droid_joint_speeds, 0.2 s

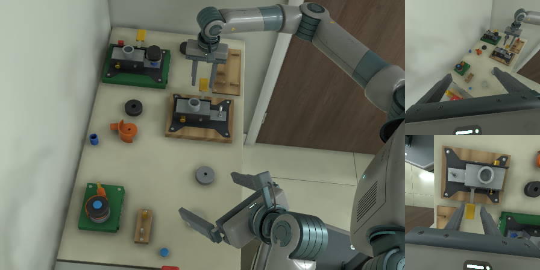R joints 78 46 -71 86 -96 97 -64, 670 -324 843, -1 7 -100, 97 23 1, 48. L joints 99 61 -45 132 -82 90 42, 493 236 1193, 62 -39 -68, -54 -84 0, 128. Torso joints 593. Base. Camera 451 649 2049, 11 -54 -84, -94 -32 8

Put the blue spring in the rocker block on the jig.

[0.14, -0.27, 0.08, -0.11, -0.15, -0.09, 0.86, 0.63, 0.00, 0.00, 0.00, 0.00, 0.00, 0.00, 0.00, 0.00, -0.001, 0.000, 0.000, 0.00]
